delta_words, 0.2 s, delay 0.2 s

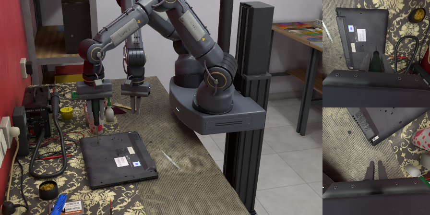R -100 660 1440, -2 100 -6, -98 0 18, 9. L -213 552 1163, 0 100 0, -97 0 -24, 26. Base. Camera 747, 0 41 91, 100 -1 0

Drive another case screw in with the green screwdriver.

R left 17 down 20 near 39 tipnear 2 cw 35 tipleft 2 open 1 L right 67 near 74 tipaway 0 close 26 B500500500
